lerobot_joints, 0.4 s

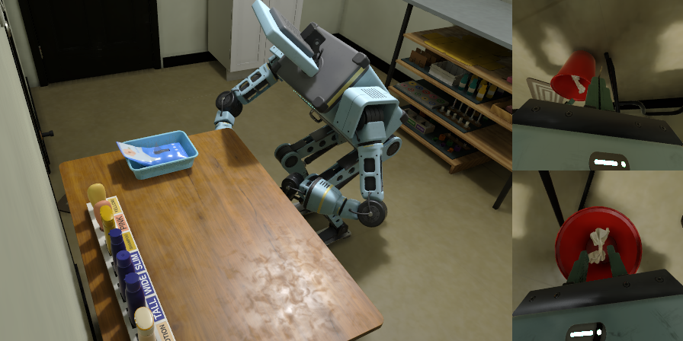R joints 99 15 -97 72 39 -47 49, 605 -27 284, 36 20 -91, 49 -87 0, 35. L joints 54 42 -52 123 21 -75 31, 429 164 354, 31 -18 -93, 49 87 0, 1. Torso joints 93. Base. Camera 1138 1206 1598, -40 -67 -62, -88 46 7
{"right_j1.pos": 98.5, "right_j2.pos": 14.8, "right_j3.pos": -96.9, "right_j4.pos": 71.9, "right_j5.pos": 38.5, "right_j6.pos": -47.1, "right_j7.pos": 48.6, "right_grip.pos": 32, "left_j1.pos": 53.8, "left_j2.pos": 41.8, "left_j3.pos": -51.8, "left_j4.pos": 123.5, "left_j5.pos": 21.0, "left_j6.pos": -74.6, "left_j7.pos": 30.6, "left_grip.pos": 1, "t1.pos": 93.3, "forward.pos": 0.0, "left.pos": 0.0, "turn_left.pos": 0.0}

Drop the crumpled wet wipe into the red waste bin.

{"right_j1.pos": 99.4, "right_j2.pos": 16.9, "right_j3.pos": -98.1, "right_j4.pos": 75.2, "right_j5.pos": 38.0, "right_j6.pos": -47.6, "right_j7.pos": 50.4, "right_grip.pos": 55, "left_j1.pos": 58.8, "left_j2.pos": 27.4, "left_j3.pos": -56.4, "left_j4.pos": 104.9, "left_j5.pos": 14.3, "left_j6.pos": -67.8, "left_j7.pos": 29.5, "left_grip.pos": 0, "t1.pos": 93.2, "forward.pos": 0.1, "left.pos": 0.1, "turn_left.pos": 0.0}
